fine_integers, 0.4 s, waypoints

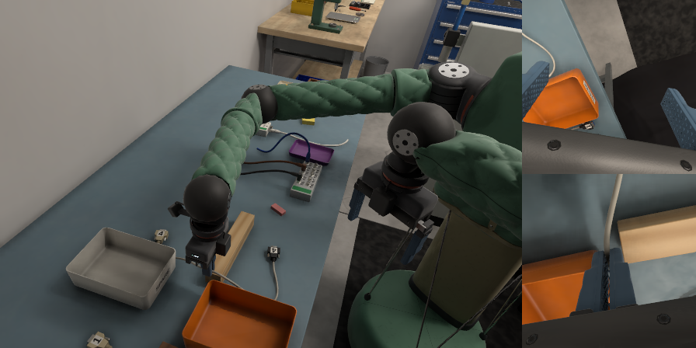R 856 -249 875, 0 0 -100, -82 -58 0, 4. L 641 -15 1077, 0 0 -100, 0 100 0, 110. Camera 1098 191 1535, -51 -61 -61, -80 59 8
85602,-24869,87487,-27896,14436,-52,399,64110,-1518,107742,1,-31392,-25,11000

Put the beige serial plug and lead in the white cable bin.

81627,-27209,102594,-28835,12446,28,29,64133,-1542,107713,4,-31403,-14,11000
